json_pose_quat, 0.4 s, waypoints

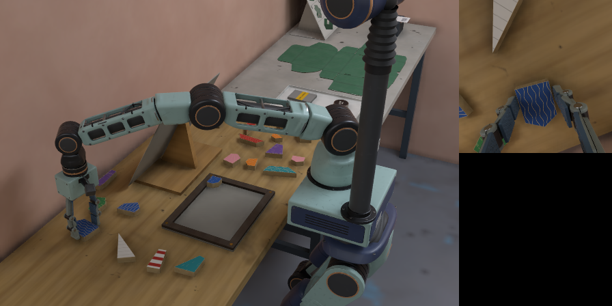R 607 385 31, 0 0 -100, 18 98 0, 60. Base. Camera -345 1352 1086, 39 -75 -54, -89 -46 -1
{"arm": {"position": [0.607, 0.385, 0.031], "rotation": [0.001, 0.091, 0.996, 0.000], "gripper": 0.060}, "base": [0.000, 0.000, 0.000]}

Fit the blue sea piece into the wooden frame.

{"arm": {"position": [0.607, 0.385, 0.032], "rotation": [-0.002, 0.092, 0.996, -0.002], "gripper": 0.049}, "base": [-0.001, 0.000, 0.000]}
